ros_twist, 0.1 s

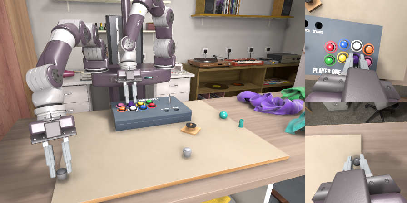R 706 -295 40, 44 9 -89, 18 -98 -1, 24. L 390 -67 84, 36 -2 -93, -6 -100 0, 20. Base. Camera 1133 -192 353, -90 26 -34, 28 96 0

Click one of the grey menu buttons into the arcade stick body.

right_twist: {linear: {x: 0.000, y: 0.000, z: 0.000}, angular: {x: 0.00, y: 0.00, z: 0.00}}
right_gripper: {position: 0.000}
left_twist: {linear: {x: 0.001, y: 0.006, z: -0.007}, angular: {x: 0.00, y: 0.00, z: 0.00}}
left_gripper: {position: 0.000}
cmd_vel: {linear: {x: 0.000, y: 0.000}, angular: {z: 0.00}}
